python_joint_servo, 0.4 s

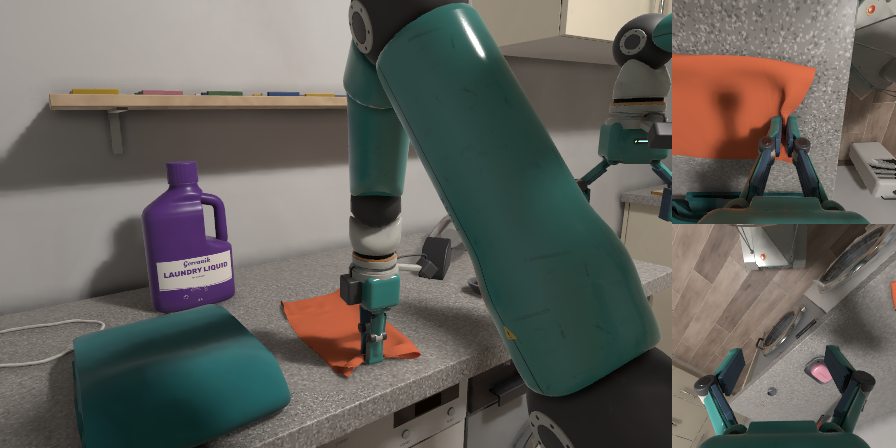R joints -43 37 72 -15 85 46, 434 64 212, 0 0 -100, 0 100 0, 96. L joints 30 9 122 -29 38 117, 356 412 16, 5 4 -100, -81 -58 -7, 6. Torso joints 542. Camera -257 321 356, 95 22 -22, 22 -98 -2
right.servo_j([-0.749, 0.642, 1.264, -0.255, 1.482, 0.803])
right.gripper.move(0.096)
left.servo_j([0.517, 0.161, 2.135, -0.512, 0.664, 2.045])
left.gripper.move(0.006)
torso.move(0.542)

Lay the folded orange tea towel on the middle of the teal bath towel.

right.servo_j([-0.749, 0.644, 1.259, -0.255, 1.485, 0.802])
left.servo_j([0.521, 0.171, 2.131, -0.517, 0.655, 2.045])
left.gripper.move(0.000)
